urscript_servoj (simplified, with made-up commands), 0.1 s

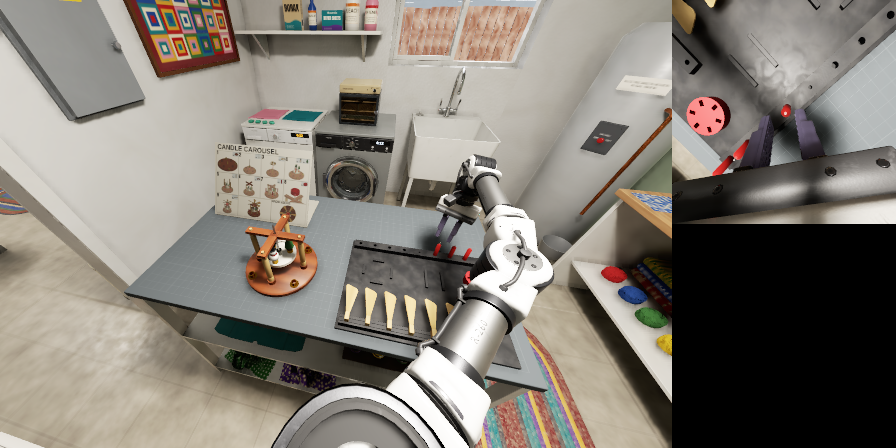R joints 41 92 -89 41 -81 107 -149, 836 -214 933, -25 15 -96, 50 87 0, 27. Torso joints 642. Base. Camera 252 18 1441, 73 16 -66, 21 -98 0
servoj([0.7242, 1.6019, -1.5546, 0.7242, -1.4057, 1.8593, -2.5932])
rq_move(193)
set_torso([0.642])
set_base([0.000, 0.000, 0.0000])

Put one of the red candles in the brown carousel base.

servoj([0.7276, 1.5968, -1.5562, 0.7357, -1.4084, 1.8518, -2.5856])
